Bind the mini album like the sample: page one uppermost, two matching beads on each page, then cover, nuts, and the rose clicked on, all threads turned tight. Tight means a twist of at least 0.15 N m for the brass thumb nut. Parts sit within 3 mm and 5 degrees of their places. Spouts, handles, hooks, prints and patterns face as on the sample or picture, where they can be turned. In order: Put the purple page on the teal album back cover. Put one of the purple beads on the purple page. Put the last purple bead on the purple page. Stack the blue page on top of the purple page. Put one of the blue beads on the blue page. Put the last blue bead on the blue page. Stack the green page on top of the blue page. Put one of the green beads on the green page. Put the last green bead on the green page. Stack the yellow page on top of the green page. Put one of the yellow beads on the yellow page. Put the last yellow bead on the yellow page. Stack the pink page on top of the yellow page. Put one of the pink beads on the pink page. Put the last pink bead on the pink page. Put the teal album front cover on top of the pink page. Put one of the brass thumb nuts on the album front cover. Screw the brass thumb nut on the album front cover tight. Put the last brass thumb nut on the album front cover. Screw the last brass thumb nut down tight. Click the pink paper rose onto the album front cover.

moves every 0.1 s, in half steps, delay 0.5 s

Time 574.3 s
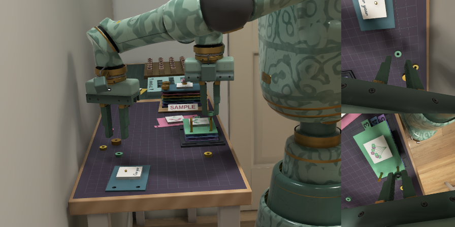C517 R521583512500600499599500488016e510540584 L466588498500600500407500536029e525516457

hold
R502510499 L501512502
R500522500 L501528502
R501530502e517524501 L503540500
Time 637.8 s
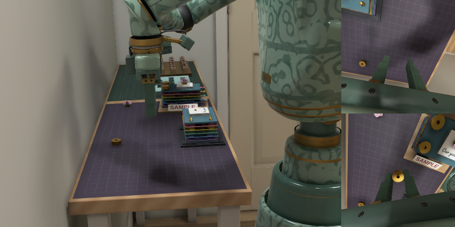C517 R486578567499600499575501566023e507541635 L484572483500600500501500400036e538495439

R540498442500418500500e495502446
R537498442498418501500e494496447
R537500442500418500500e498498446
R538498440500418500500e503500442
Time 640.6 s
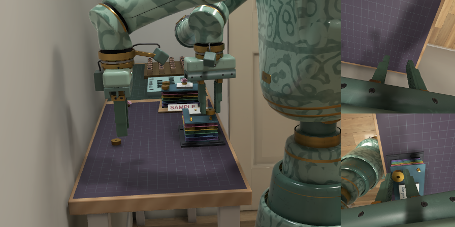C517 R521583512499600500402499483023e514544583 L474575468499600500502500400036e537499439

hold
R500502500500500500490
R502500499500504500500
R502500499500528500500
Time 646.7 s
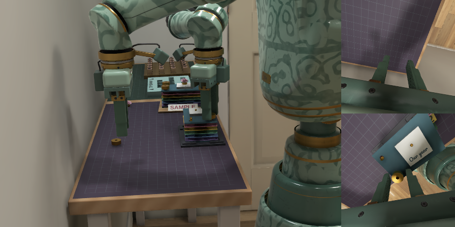C517 R521585512500600500524500597033e508536583 L474575468499600500502500400036e537499439

R501498502498384501500e516522500
R500498500500386500500
R502500499500384500500
R501502502500384500500e516520500
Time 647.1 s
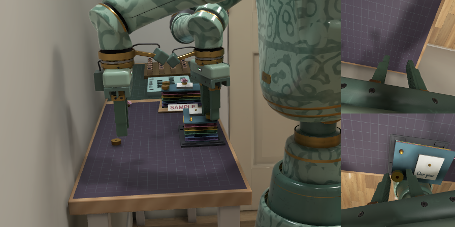C517 R521585512500600501443499582033e511540583 L474575468499600500502500400036e537499439

R501500502500388500500
R501498502500408500500
R500498500500432500500
R500500500500464500500
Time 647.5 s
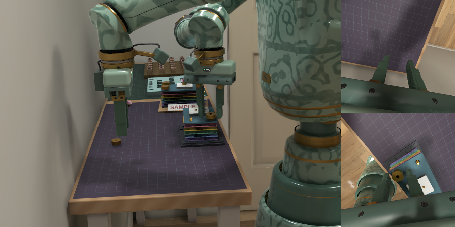C517 R521585512499600500401499512033e513544583 L474575468499600500502500400036e537499439

R500500500500488500467
hold
hold
hold
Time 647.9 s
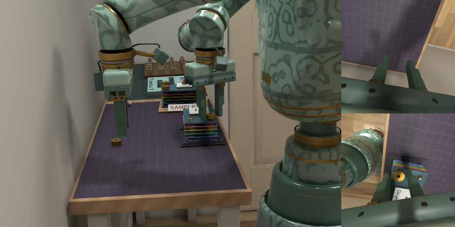C517 R521585512499600500415499447033e516547583 L474575468499600500502500400036e537499439

R503498500500504500500e504504499
R503498500500528500500e502500499
R503498500500558500500
R500498500500588500500
R500498500500608500500e484484500
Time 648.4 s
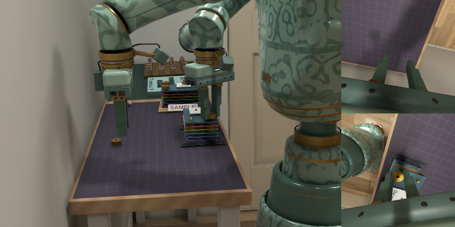C517 R521585512499600500418499443023e516547583 L474575468499600500502500400036e537499439

R500498500500618500500
R501500502500620500500
R500498503500620500500e486480502
R498498501501620502500
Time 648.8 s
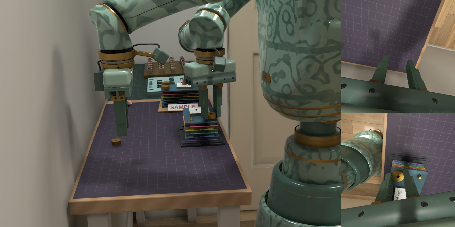C517 R521585512499600500403499477023e515546583 L474575468499600500502500400036e537499439

R500498500501618502500
R500500500501618502500e489482499
R498498501501618502500
R498498501501620502500
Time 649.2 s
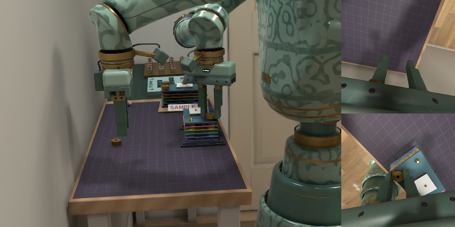C517 R521585512500600500419500559023e512542583 L474575468499600500502500400036e537499439

R498498501500618500500e490482501
R500500500500620500500
R500500500500620500500
R500500500500618500500
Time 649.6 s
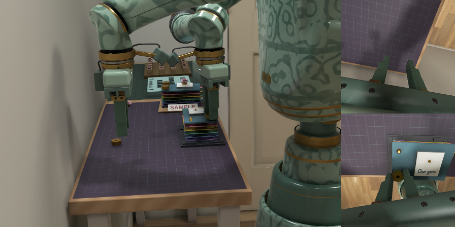C517 R522585512500600500493500600023e509538583 L474575468499600500502500400036e537499439

R498498501500620500500e490482501
R500498503500618500500
R501498502501618502500
R500498500500618500500e493478498
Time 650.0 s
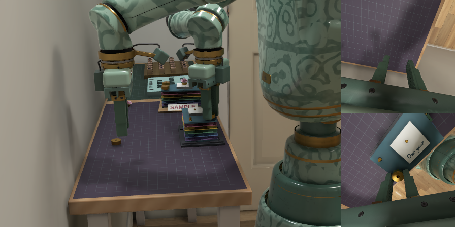C517 R521585512500600500571500570023e507533583 L474575468499600500502500400036e537499439

R502498499500620500500
R501498502500620500500
R501498502500618500500e493478495
R500498500500618500500
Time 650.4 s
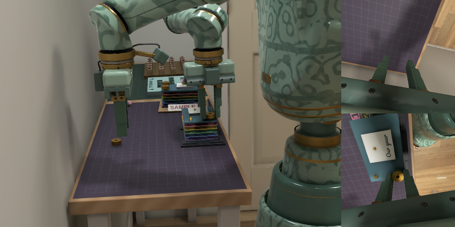C517 R521585512500600500600500491023e504529583 L474575468499600500502500400036e537499439

R502498499500620500500
R503496500500616500500
R501498502500596500500e497482497
R500498500500570500500
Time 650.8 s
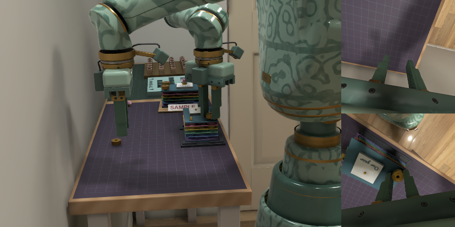C517 R521585512500600499558499419023e503524583 L474575468499600500502500400036e537499439

R500498500500538500500
hold
hold
hold
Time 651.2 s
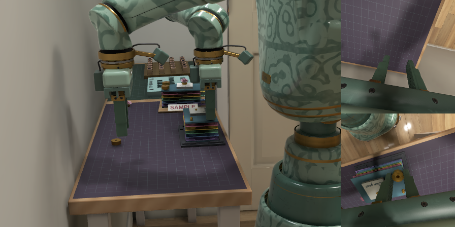C517 R521585512499600499482499402023e502519582 L474575468499600500502500400036e537499439

R501498502501500502510
hold
hold
hold
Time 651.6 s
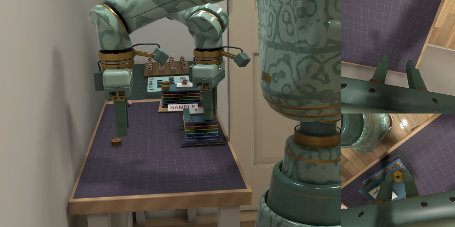C517 R521585512499600499466499406023e502518582 L474575468499600500502500400036e537499439

R500498500500484500500
R500498500500456500500
R501500502500426500500
R501500502500402500500
R501500502500388500500e505530506
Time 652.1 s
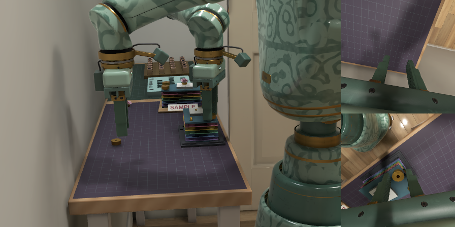C517 R521585512499600500466499406033e502518581 L474575468499600500502500400036e537499439

R500500500500382500500
R503500500500380500500
R503500500500380500500
R500500500500382500500e508526503
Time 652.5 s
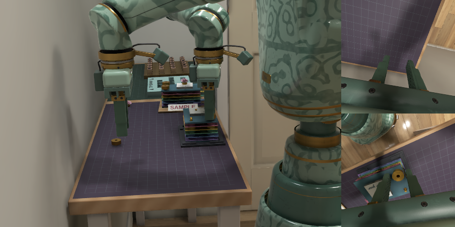C517 R521585512499600499503499400033e502520582 L474575468499600500502500400036e537499439

R500500500500382500500
R500500500500382500500
R501500502500380500500e510522499
R501498502500384500500
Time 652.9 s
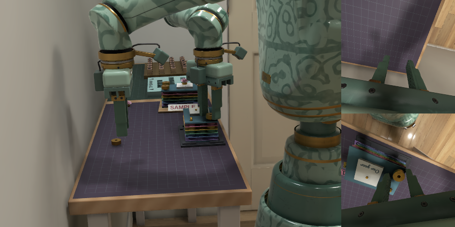C517 R521585512500600499578500437033e504526583 L474575468499600500502500400036e537499439

R501500502498382501500
R500500500498382501500e511524498
R500500500501382502500
R502498499501382502500
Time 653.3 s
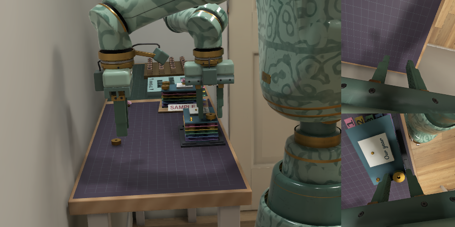C517 R521585512501600499598500519033e505531584 L474575468499600500502500400036e537499439

R503498500500382500500e513520499
R501500502500382500500
R501500502500380500500
R500500500500382500500e513522499
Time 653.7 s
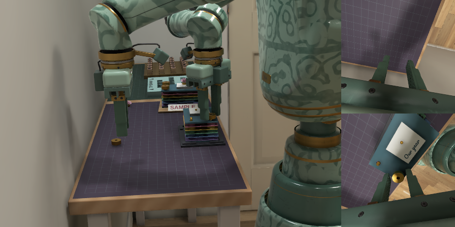C517 R521585512501600500550500587033e508536583 L474575468499600500502500400036e537499439

R500500500500382500500
R501500502500382500500
R501500502500382500500
R501498502500382500500e518522500
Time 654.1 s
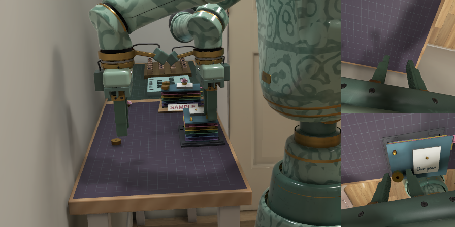C517 R521585512500600501466499594033e510539583 L474575468499600500502500400036e537499439

R500498500500382500500
R502500499500394500500
R502500499500418500500
R501500502500448500500
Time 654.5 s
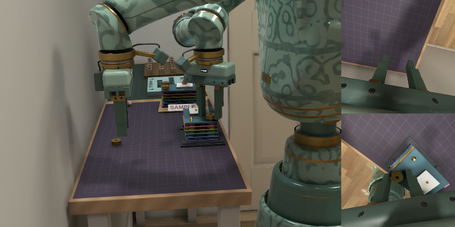C517 R521585512499600501407499536033e513543583 L474575468499600500502500400036e537499439

R501500502500476500500
R501500502500494500467
hold
hold
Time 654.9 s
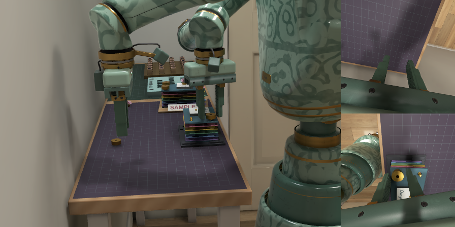C517 R521585512499600500409499458033e516547583 L474575468499600500502500400036e537499439

hold
R500498500500516500500
R500498500500544500500e497498500
R500498500500574500500
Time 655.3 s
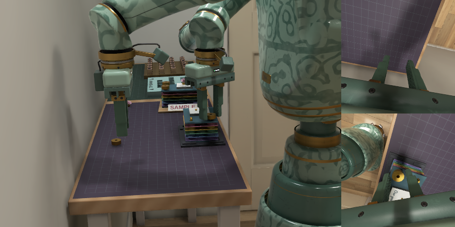C517 R521585512499600500417499444023e516547583 L474575468499600500502500400036e537499439

R503498500500598500500
R500498500500614500500e486482502
R500498500500620500500
R500498500498620501500
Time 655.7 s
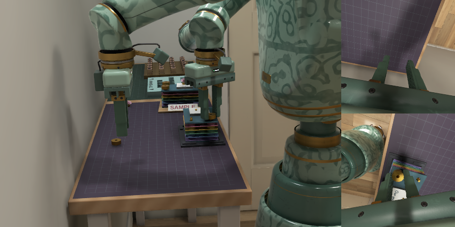C517 R521585512499600500410499456023e516547583 L474575468499600500502500400036e537499439

R498498501500618503500e489482502
R498498501501618502500
R498500501501620502500
R498500501501620502500
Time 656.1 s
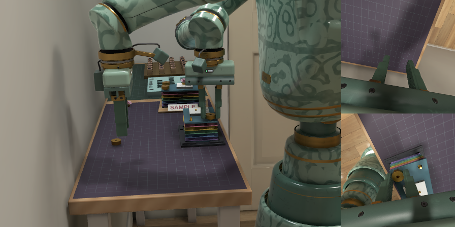C517 R521585512500600500405500532023e513543583 L474575468499600500502500400036e537499439

R498500501501618502500e487484501
R498500501500618500500
R498500501500620500500
R497498500500620500500e490480501
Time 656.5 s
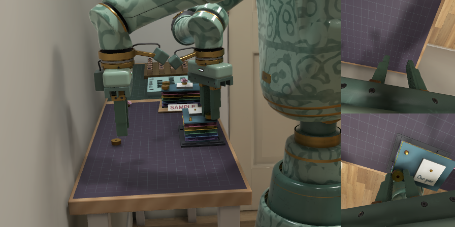C517 R521585512500600500463500593023e510539583 L474575468499600500502500400036e537499439

R498500501500618503500
R498500501500618503500
R498498501501618502500e492480499
R498498501500618500500
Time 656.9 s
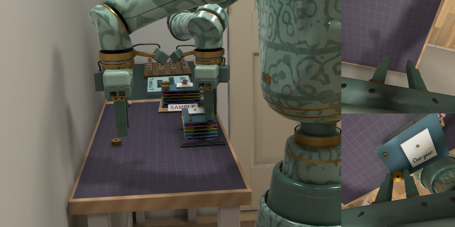C517 R521585512501600500547500588023e507535583 L474575468499600500502500400036e537499439

R500498500500618500500
R500498500500620500500
R501498502500618500500e493480498
R501498502500620500500
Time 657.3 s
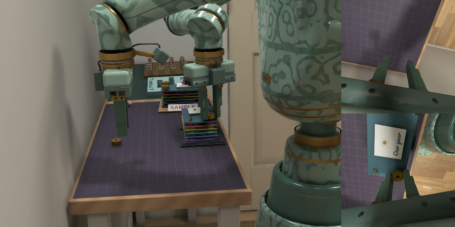C517 R521585512500600500598500522023e505531583 L474575468499600500502500400036e537499439

R501498502500620500500
R502498499500618500500
R502498499500618500500e496478493
R501498502500606500500
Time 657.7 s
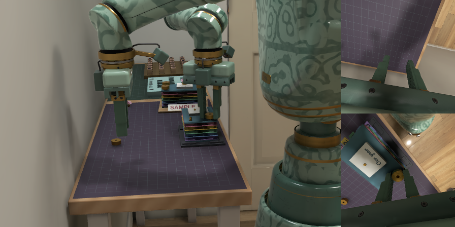C517 R521585512500600499580499440023e504526583 L474575468499600500502500400036e537499439

R501498502500584500500
R500496500500554500500
R502498499500524500500
hold
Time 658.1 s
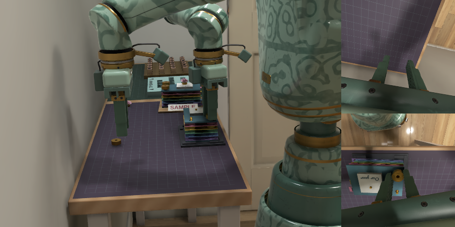C517 R521585512499600499506499400023e502521582 L474575468499600500502500400036e537499439

R501498502
hold
R501498502500500500510
hold
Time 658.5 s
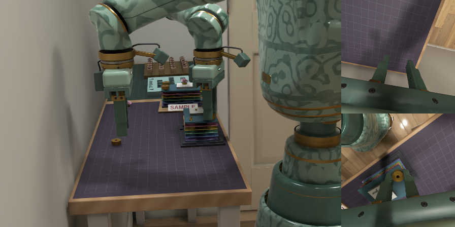C517 R521585512499600499464499407023e502518582 L474575468499600500502500400036e537499439

hold
hold
R500498500501484502500
R500498500501456502500
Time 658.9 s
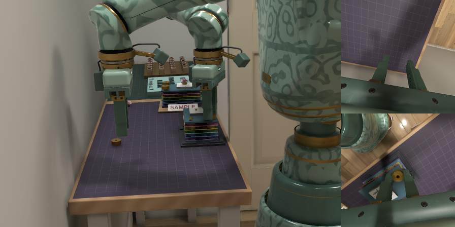C517 R521585512499600499464499407028e502518582 L474575468499600500502500400036e537499439

R500500500500426500500e504522505
R501500502500402500500
R501500502500386500500
R500500500500382500500
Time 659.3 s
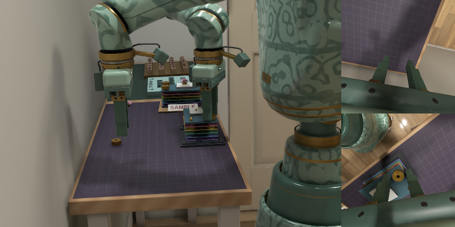C517 R521585512499600499468499405033e502518581 L474575468499600500502500400036e537499439

R500500500500382500500e507528505
R501500502500380500500
R501500502500380500500
R501500502500380500500
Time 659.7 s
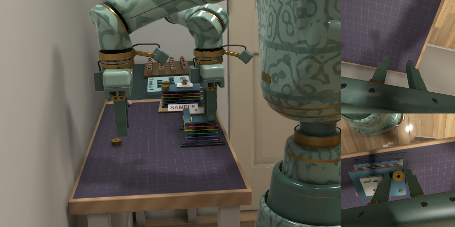C517 R521585512499600499533499406033e503523582 L474575468499600500502500400036e537499439

R500500500500382500500e511524501
R500500500501384502500
R500500500500382500500
R501500502500382500500e510524502
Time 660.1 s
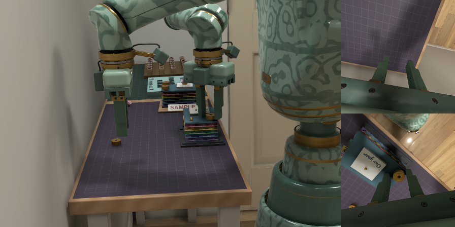C517 R521585512500600499593500464033e504528583 L474575468499600500502500400036e537499439

R501500502500380500500
R503498500498382501500
R502498499498382501500
R501500502500380500500e513522499
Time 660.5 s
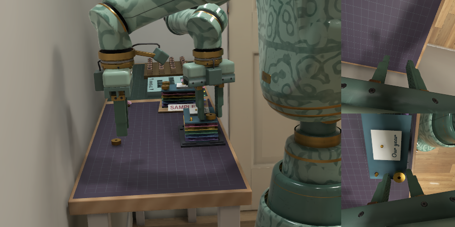C517 R521585512500600500588500547033e506532583 L474575468499600500502500400036e537499439

R500500500500380500500
R500500500500382500500
R500498500500382500500e514520498
R501500502500382500500
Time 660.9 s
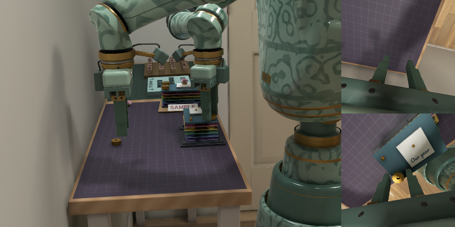C517 R521585512500600500521500598033e508536584 L474575468499600500502500400036e537499439

R503500500498382501500
R503500500500380500500
R500498500500380500500e514520498
R500500500500380500500
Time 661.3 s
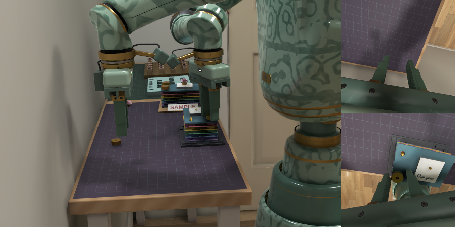C517 R521585512500600501439500579033e511541583 L474575468499600500502500400036e537499439

R501500502500394500500
R501500502500418500500
R500498500500446500500e510512499
R500498500500476500500
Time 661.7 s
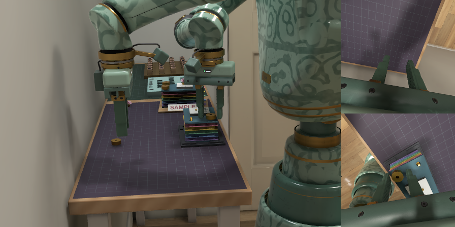C517 R521585512499600500400499505033e514544583 L474575468499600500502500400036e537499439

R501500502500494500467
hold
hold
hold
